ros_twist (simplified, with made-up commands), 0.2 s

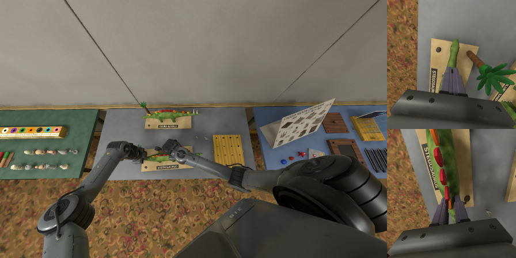R 398 -15 141, 0 1 -100, 87 -49 -1, 19. L 502 169 113, -1 -2 -100, 86 -51 0, 3. Base. Camera 207 -31 997, 30 -20 -93, -56 -83 0

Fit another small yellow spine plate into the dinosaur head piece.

right_twist: {linear: {x: 0.001, y: 0.007, z: 0.017}, angular: {x: 0.02, y: 0.01, z: 0.01}}
right_gripper: {position: 0.018}
left_twist: {linear: {x: 0.006, y: -0.004, z: 0.020}, angular: {x: -0.02, y: 0.01, z: 0.00}}
left_gripper: {position: 0.017}
cmd_vel: {linear: {x: 0.000, y: 0.000}, angular: {z: 0.00}}
